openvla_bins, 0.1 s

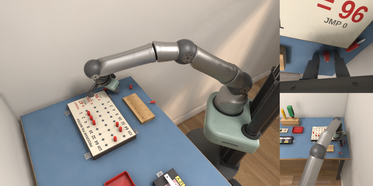R -125 -18 963, 24 34 91, -84 -40 37, 26. Base. Camera 1499, 3 -72 -70

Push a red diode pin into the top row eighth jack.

128 128 128 128 128 128 1 128 128 128
